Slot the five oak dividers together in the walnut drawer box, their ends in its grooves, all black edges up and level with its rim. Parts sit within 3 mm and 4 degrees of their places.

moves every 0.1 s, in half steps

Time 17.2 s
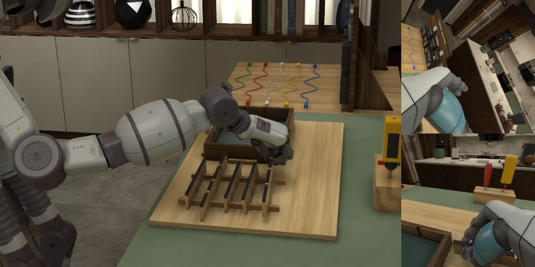C523 R542690656511587549598499478002t522545653i530567655m506569654e401667603 L516544701564521426437459433119t521514652i530370654m506370654e421494821

R500500500500502500500
R500500500501504497500e495510507
R500498500501506497500
R498498501502506499500
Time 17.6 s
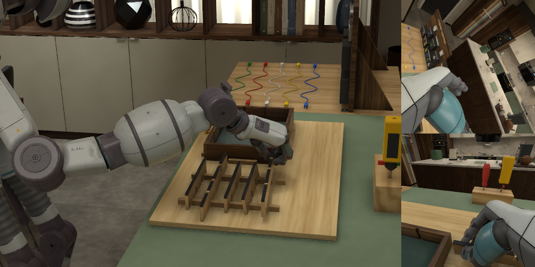C523 R542689656514586548597498475002t522545653i530567655m506569654e400668604 L516544701564521426437459434119t521514652i530370654m506370654e421494821

R500498500
hold
hold
R500500500
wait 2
Rt501510497i499493498m500497499
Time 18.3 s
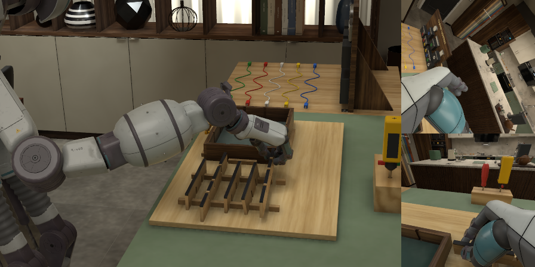C523 R542689656514586549597498474002t522545653i530567655m506569654e400669604 L516544701564521426437459434119t521514652i530370654m506370654e421494821

Rt501500500i500499500m500499500
Rt500499500i500501500m500501500
hold
Rt500500499i500501500m500501500
